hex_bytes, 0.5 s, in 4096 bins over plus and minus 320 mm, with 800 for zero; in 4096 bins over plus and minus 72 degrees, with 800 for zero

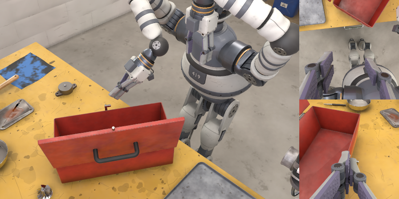R -129 809 842, -68 64 -35, -45 0 89, 0. L 145 607 812, 0 100 0, -66 0 75, 56. Camera 993, 0 71 71, 100 1 0

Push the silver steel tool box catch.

8427FD879800800800FE2800800800800800800880
